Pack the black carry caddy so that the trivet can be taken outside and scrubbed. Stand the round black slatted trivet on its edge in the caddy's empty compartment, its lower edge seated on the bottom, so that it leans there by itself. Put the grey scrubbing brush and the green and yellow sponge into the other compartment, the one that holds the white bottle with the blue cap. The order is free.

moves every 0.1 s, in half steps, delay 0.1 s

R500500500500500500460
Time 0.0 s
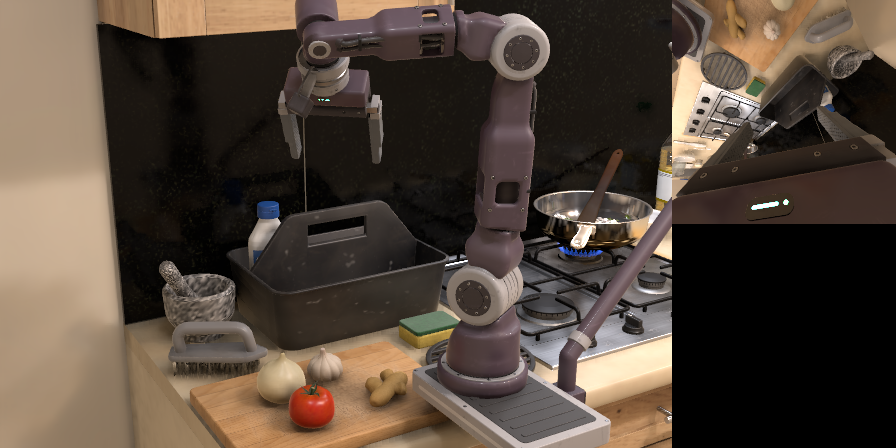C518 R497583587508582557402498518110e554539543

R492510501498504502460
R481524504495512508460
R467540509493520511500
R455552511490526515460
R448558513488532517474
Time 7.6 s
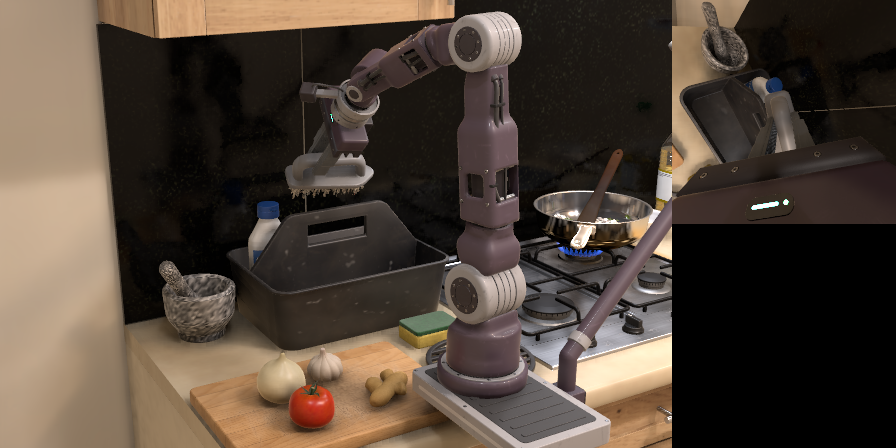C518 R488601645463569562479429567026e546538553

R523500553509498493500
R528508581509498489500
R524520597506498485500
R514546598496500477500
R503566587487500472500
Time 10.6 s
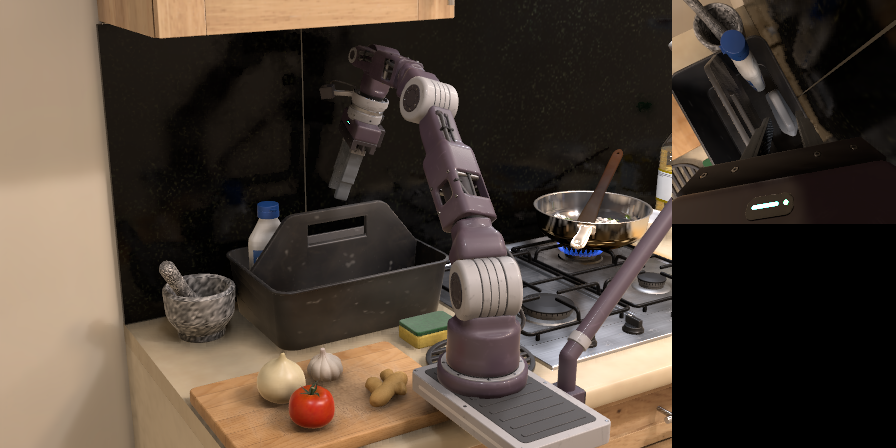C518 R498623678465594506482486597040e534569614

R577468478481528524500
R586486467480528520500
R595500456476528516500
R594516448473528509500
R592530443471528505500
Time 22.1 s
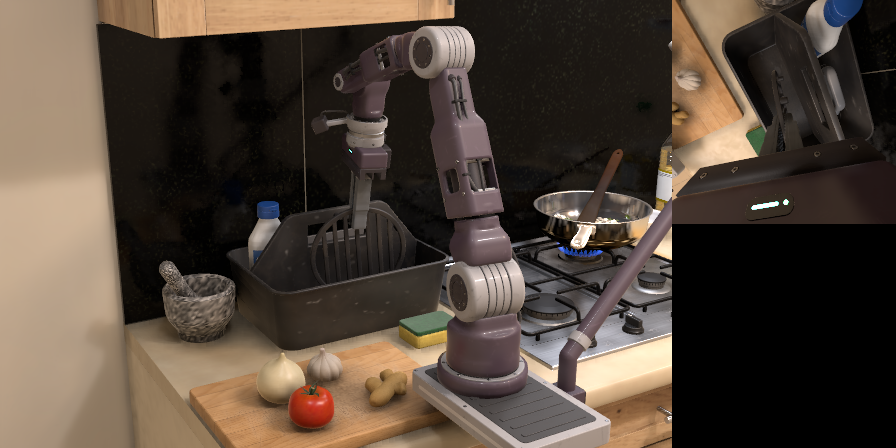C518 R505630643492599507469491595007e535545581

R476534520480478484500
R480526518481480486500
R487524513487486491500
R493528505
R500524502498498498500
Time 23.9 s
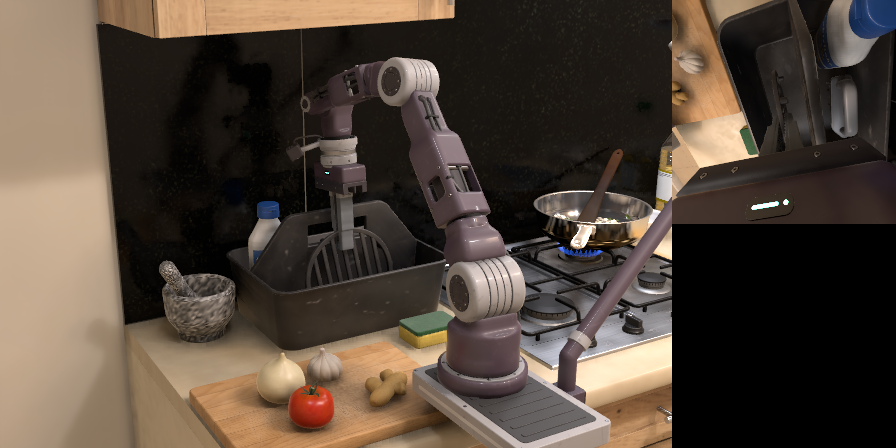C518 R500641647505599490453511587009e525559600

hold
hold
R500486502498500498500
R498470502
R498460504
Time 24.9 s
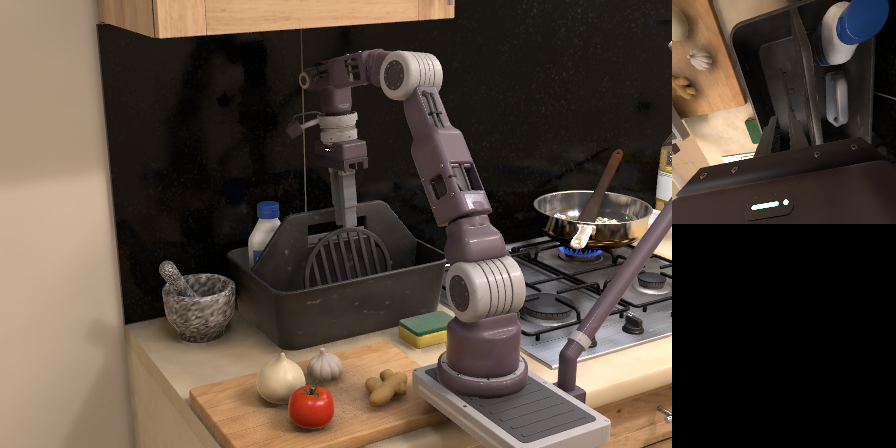C518 R501629646508600495452509587016e525556597

R565520440523496490500
R569534435519498494500
R569544433515500494500
R567552433515504490500
R560564442518508484500
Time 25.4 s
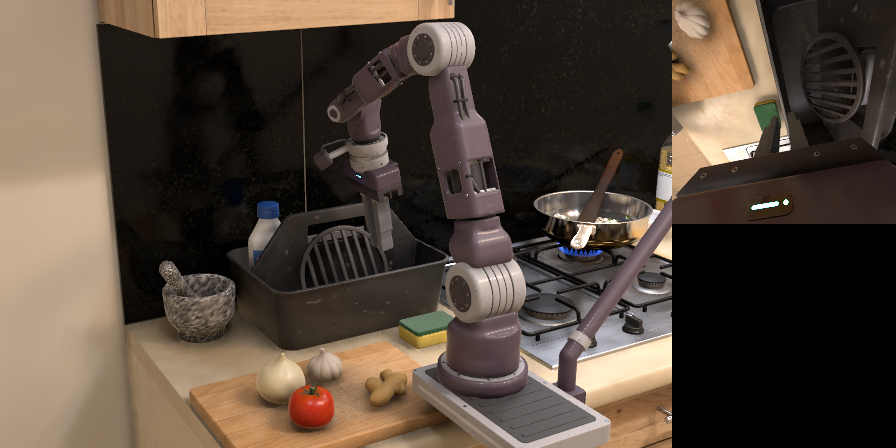C518 R518637631515598513451496587016e534543575

R553576453520508480500
R537578474520508482500
R526574487518506486500
R517556494513504489500
R511538495509502493500
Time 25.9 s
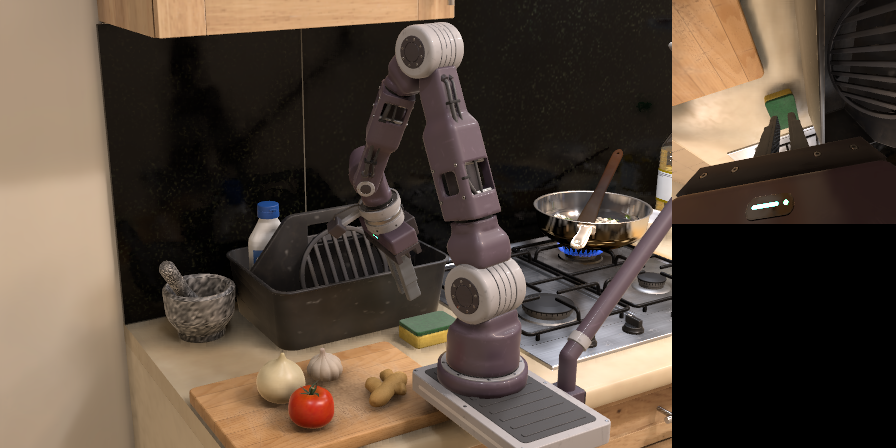C518 R528655623530591528455488588016e530543572

R504520498
R502508500
R502502500
hold
hold
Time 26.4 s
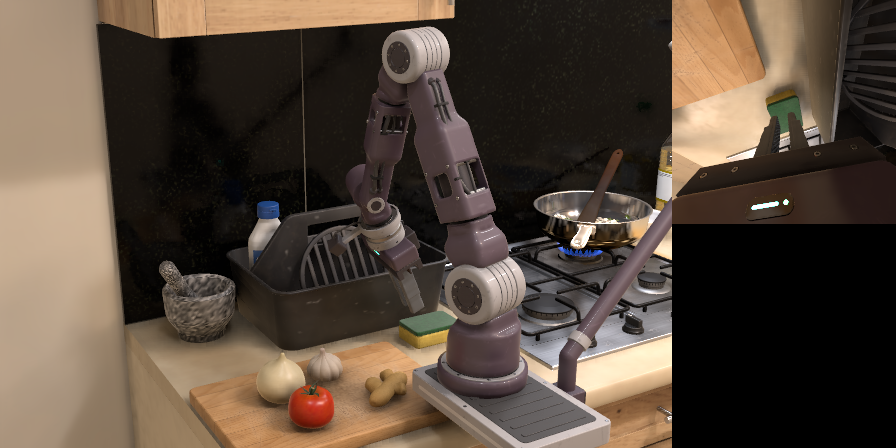C518 R529659623532590530455486588016e525545574

hold
R502506502500500500540e482504496
R504512502500500500540e463510490
R506516501498498500540e442516480
R504514504500498500540e431520471
R503510506502498500538e432524473
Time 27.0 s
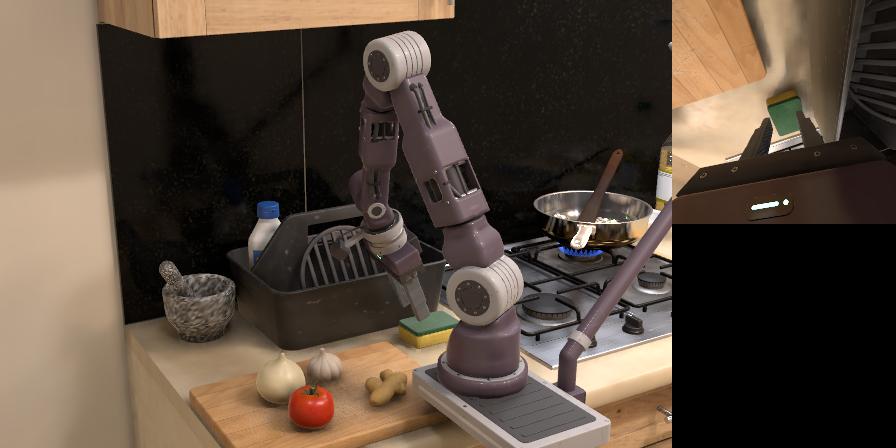C518 R530662623532590530455487588052e519546572

R503510506e444524480
R503510506500498500500e455522489
R503512506
R507518509
R509526509
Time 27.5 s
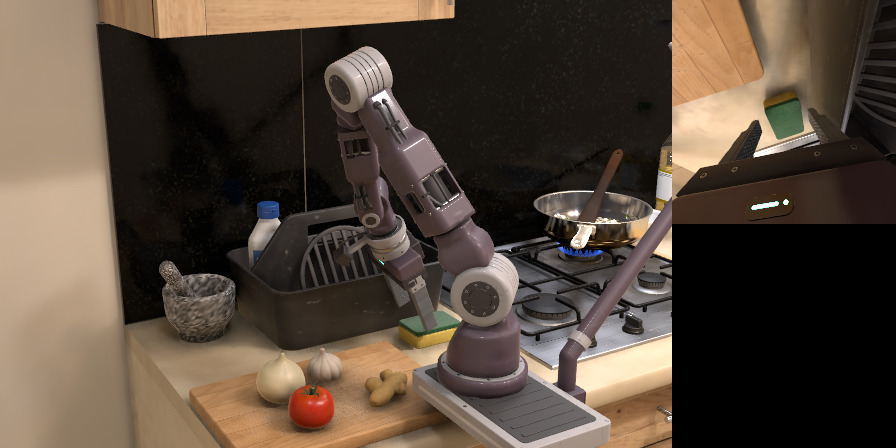C518 R531665625531590531453486587080e505552569

R511530511
R511532511502498498500
R511530509
R509524509e470534519
R506514505e492514517
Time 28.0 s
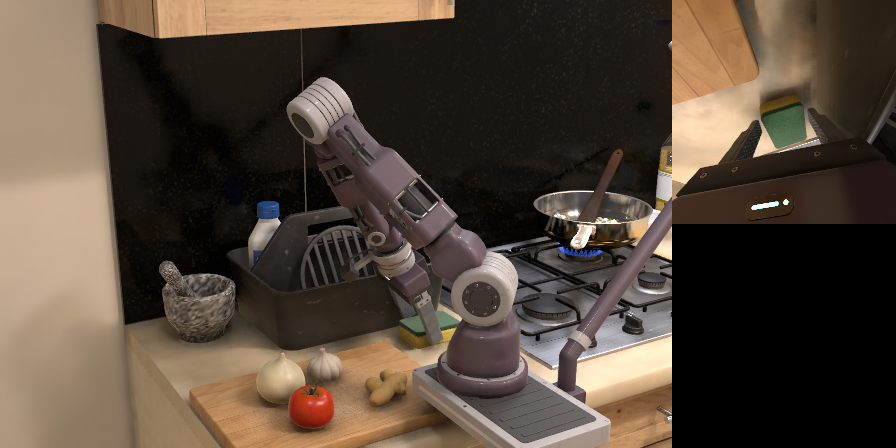C518 R534672628532589532453486587080e492563572

R502506500e499504508
Re498502500
hold
hold
hold
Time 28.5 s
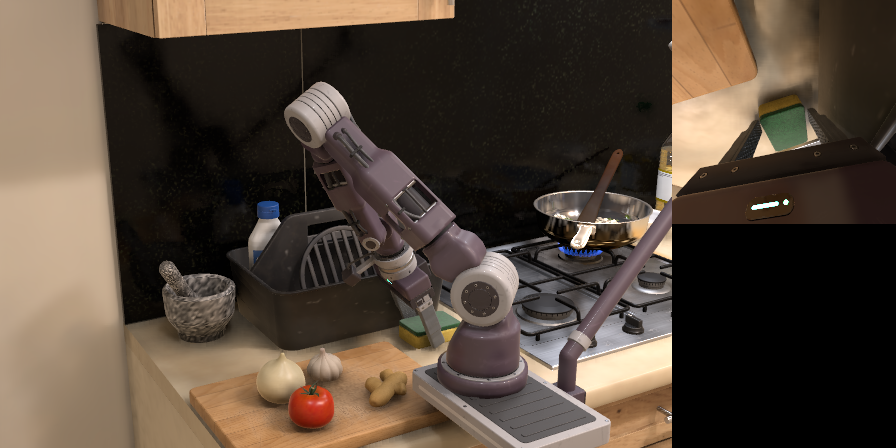C518 R535674628531589532453486587080e491565574

R500500500500500500464
hold
hold
hold
hold
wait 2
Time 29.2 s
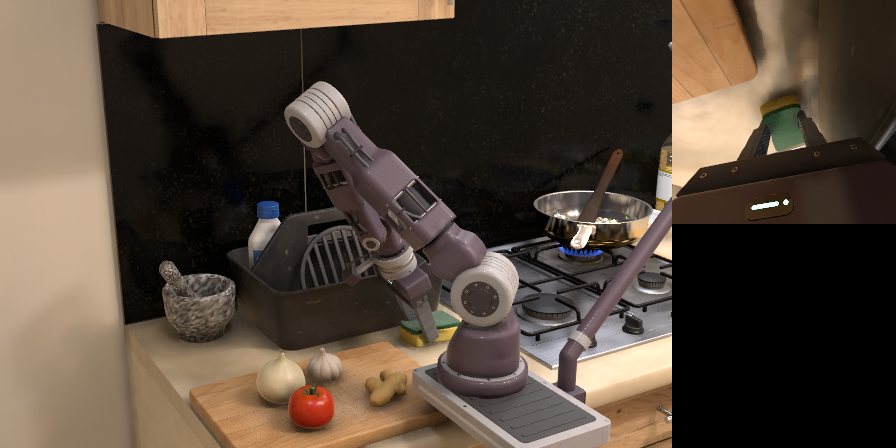C518 R535673628531589532453486587045e491565574

hold
R504474498498504502500
R510444497498508504500
R526424497499518508500e634402492
R542418498499530510500e654410492
R552414507501536514500
R549414515502536516500
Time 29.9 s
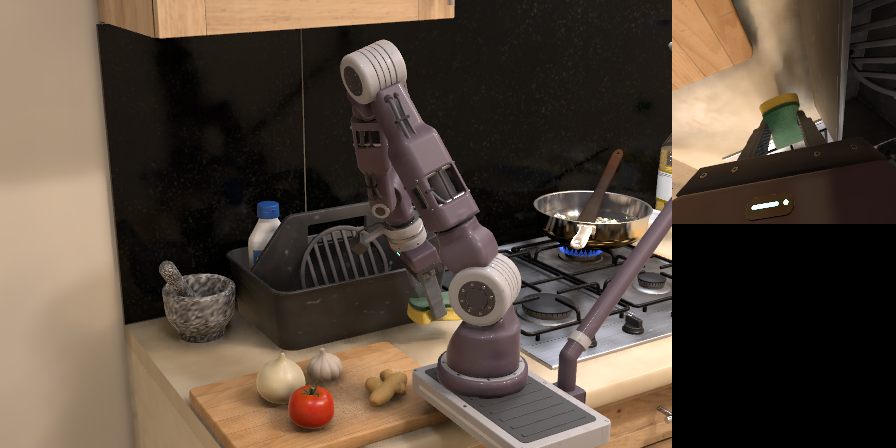C518 R539660627531591527464485592045e515548572

R541420528504536517500
R531426546504536517500
R519438568506536517500
R509448587510536517500
R497460602512532515500
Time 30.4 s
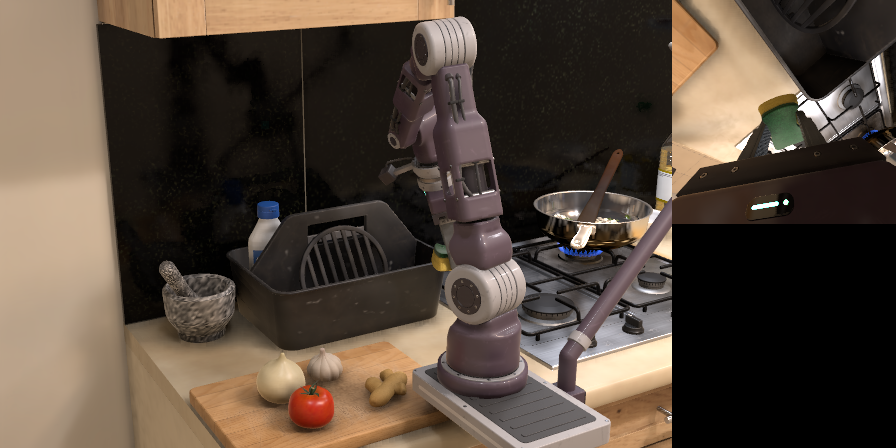C518 R549640636523595521498479598045e534542570

R490468612512530517500
R482476615512530519500
R478478612512528519500
R475480604510524517500
R475484588508518517500
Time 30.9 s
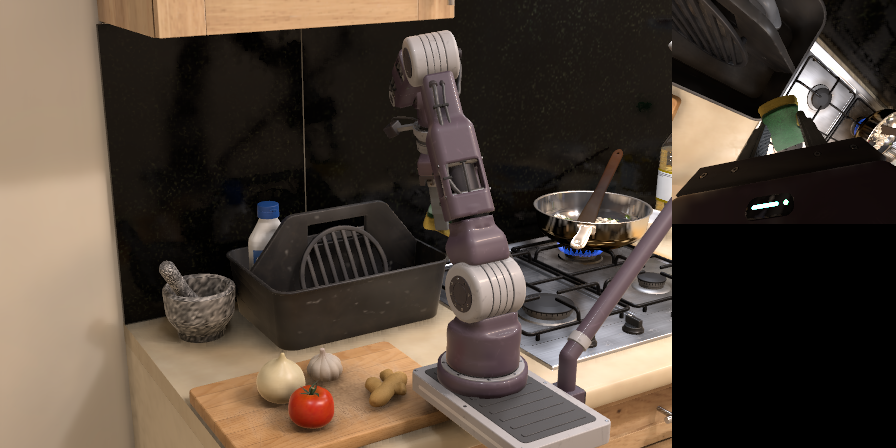C518 R546632664514596524528472592045e531549588

R479488564509514513500
R485490545507510509500
R491494525
R495498512502502504500
hold
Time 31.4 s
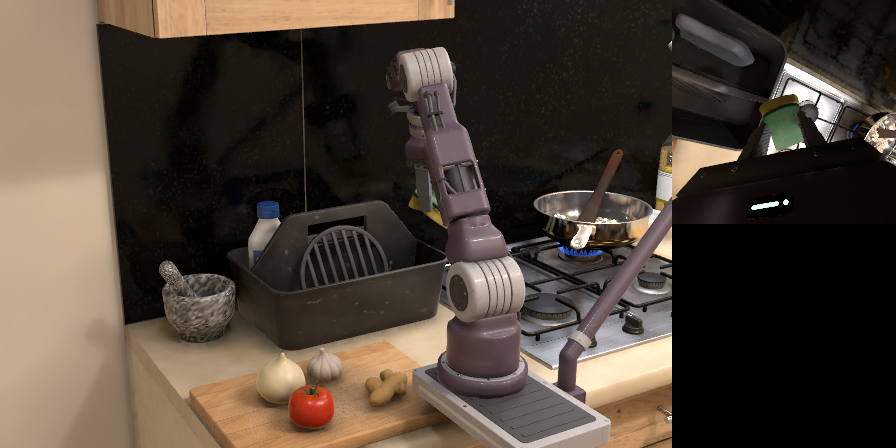C518 R541629678508596527541472587045e531555599

R500500500502500500500
hold
hold
hold
R488494521501506506500
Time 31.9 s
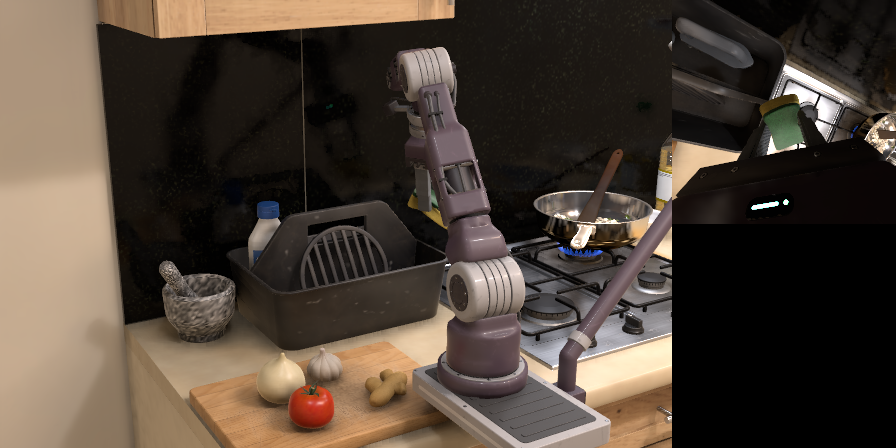C518 R541629679508596528541471586045e531555599

R473490543503512514500
R458482556502518520500
R446476557503522526500
R435478547503524530500
R430486535499522532500
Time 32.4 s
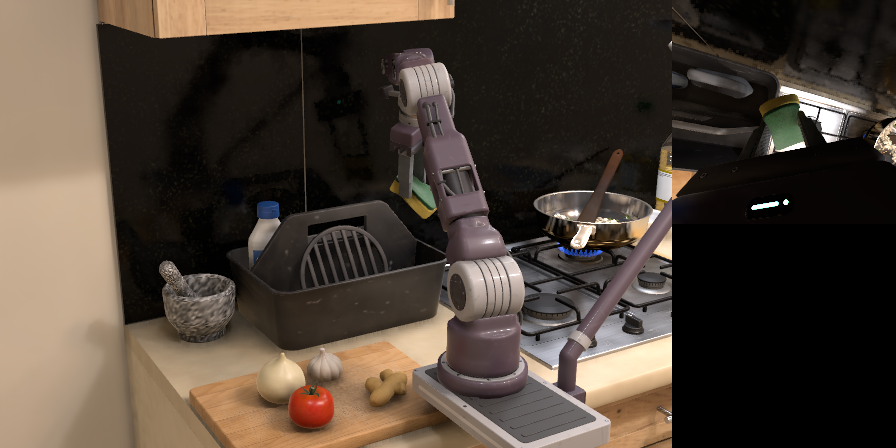C518 R532625690497596529557478579045e531562607

R426508516493520529500
R432534501487520527500
R443560490482518522500
R459574486480514518500
R476576483481510512500
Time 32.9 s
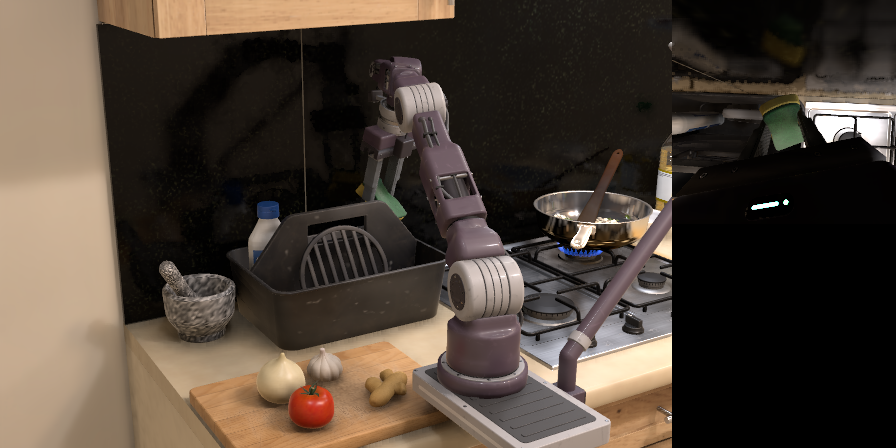C518 R515632692480596521573500568045e530571615

R488568483483508508500
R494558485485506506500
R497550486487504505500
R499544488490504503500
R497544490492504503500
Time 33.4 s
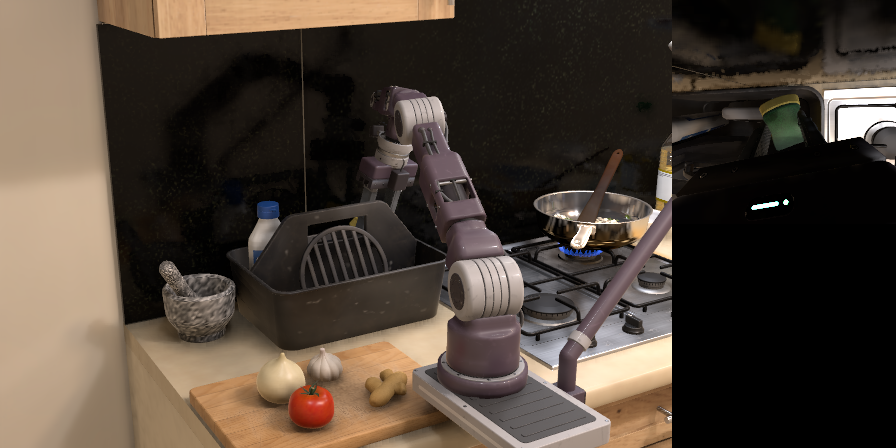C518 R513648688475596510577514562045e530577619

R494540495494502501500
R492534499
R494520501
R498508500
hold
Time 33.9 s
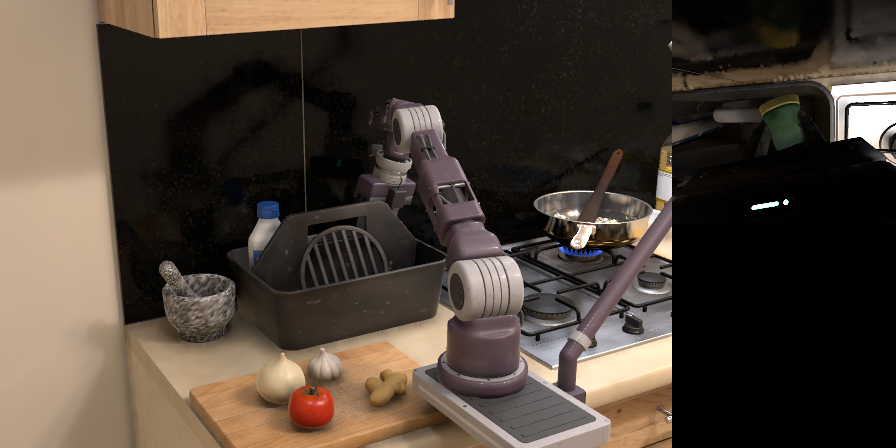C518 R511656687474596507578517561045e530581622

hold
hold
R500500500500500500529
hold
hold
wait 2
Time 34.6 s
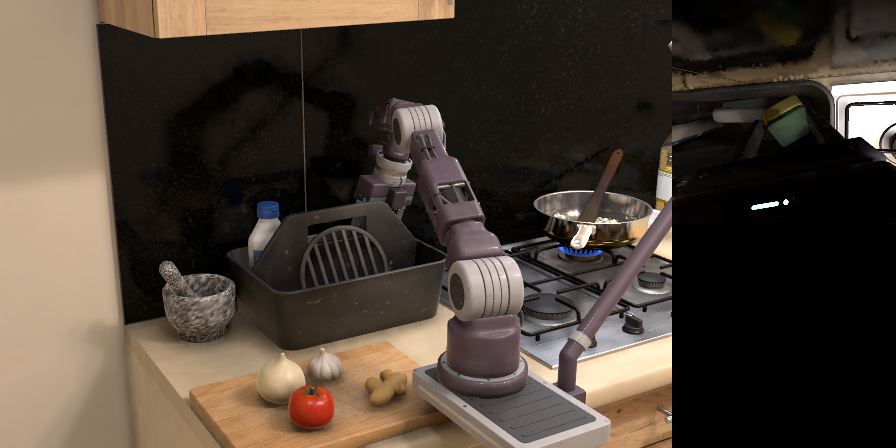C518 R511656687474596507578516561074e530581622

hold
hold
hold
hold
hold
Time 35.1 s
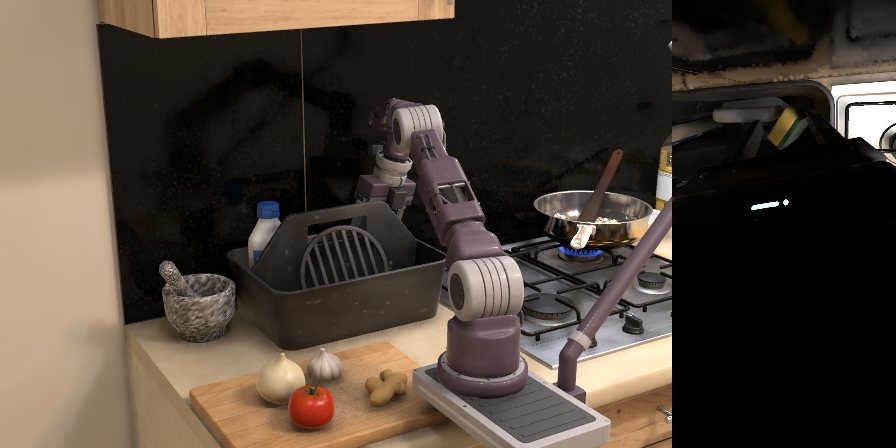C518 R511656687474596507578516561074e530581622

R506470501502496498500
R512442503506492497500
R515422508513484493500
R517420514519478488500
R520422516524472486500e492470477
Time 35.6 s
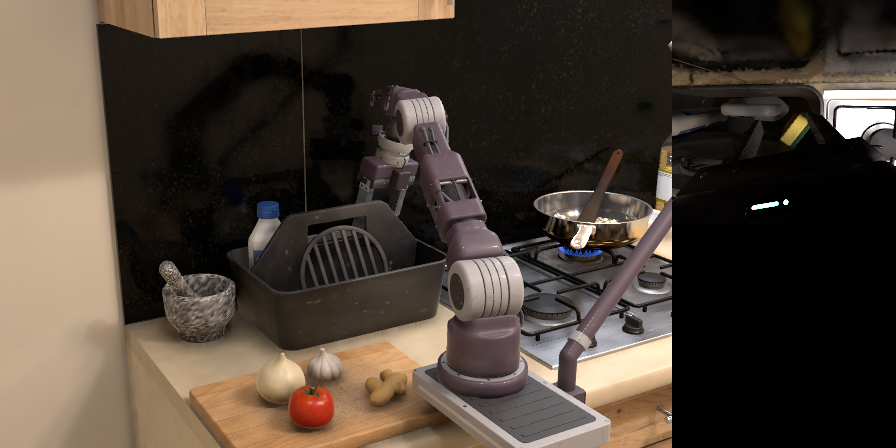C518 R514644688477597511573510568074e531577619

R524428517524470484500e494472477
R530440517522470484500
R537450514520470484500
R542460504518470482500
R545468497516468482500
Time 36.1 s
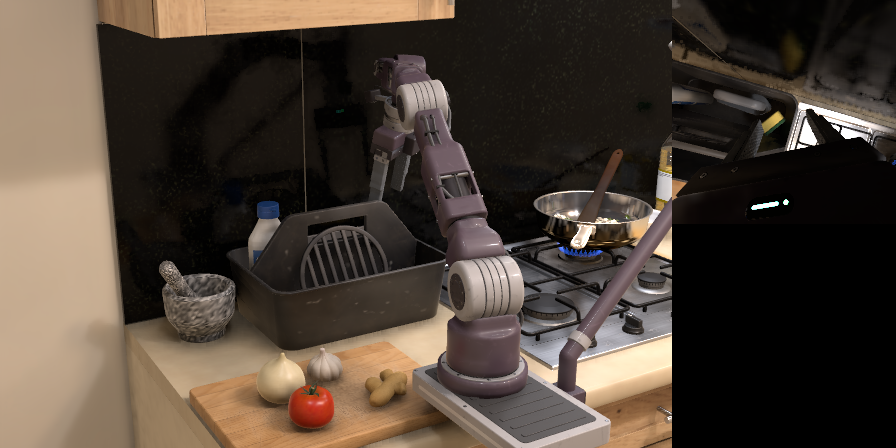C518 R522627692486596526550484585074e531568613

R545478489512466481500
R544484481508468481500
R543488470506468479500
R540490464506468479500
R536492462506470483500
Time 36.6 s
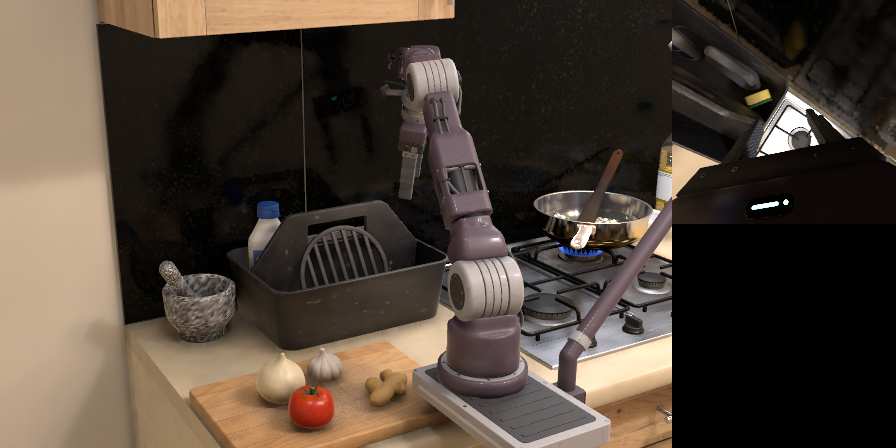C518 R533623687493595531522471593074e534560606

R530494461504474484500
R523496470501480488500
R514496479501488492500
R507498489500494496500
hold
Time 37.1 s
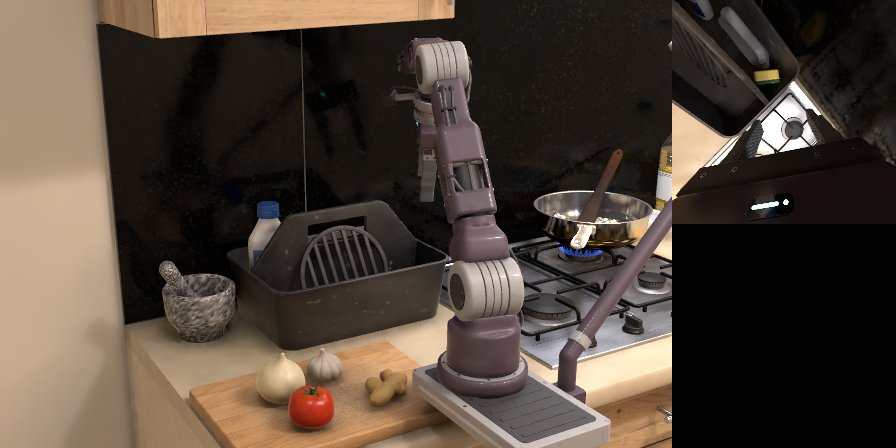C518 R539622679497594533501467594074e537552596

hold
R502500500
hold
R500500500
hold
hold
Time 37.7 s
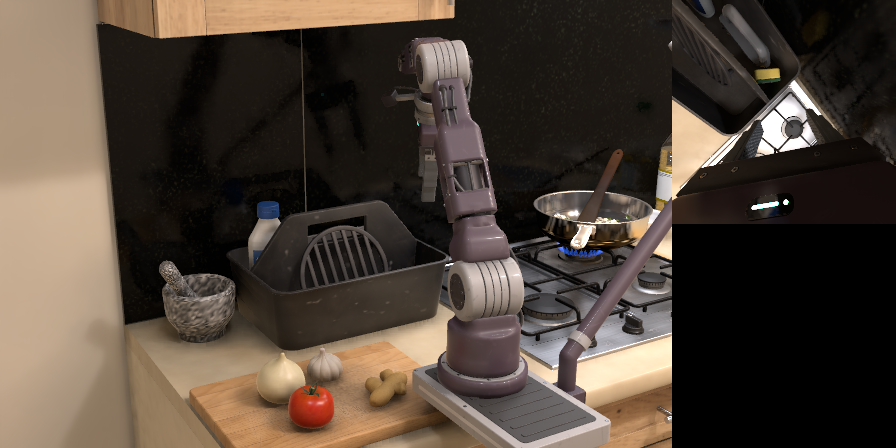C518 R539622679497594533500467594074e537552596

hold
hold
hold
hold
hold
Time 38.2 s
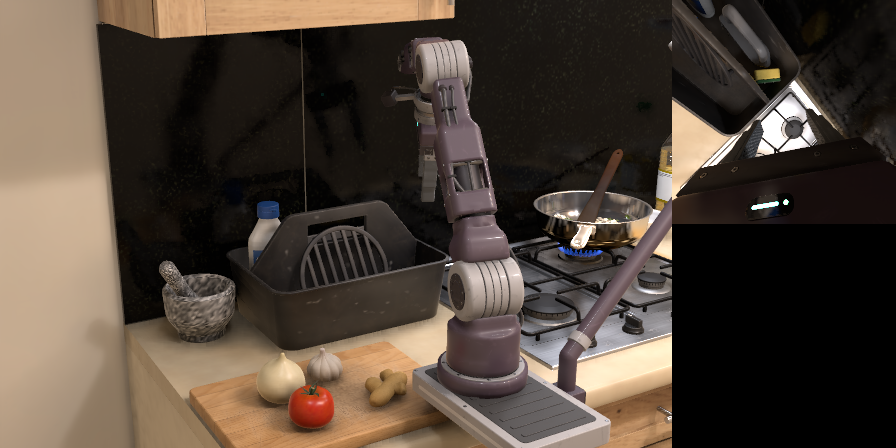C518 R539622679497594533500467595074e537552596

done
